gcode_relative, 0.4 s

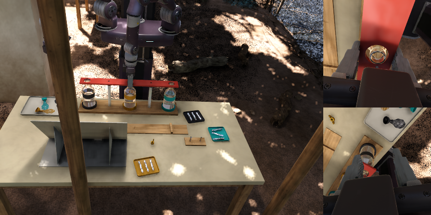R 325 -436 330, 0 1 -100, -69 -73 -1, 55. L 279 -38 202, 0 0 -100, -100 0 0, 57. Base. Camera 1591 -37 1071, -77 12 -62, 8 99 10

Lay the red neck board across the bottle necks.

T2 G91 G1 X-0.4 Y0.8 Z-17.5 A0.0 B0.0 C0.0 S47.4
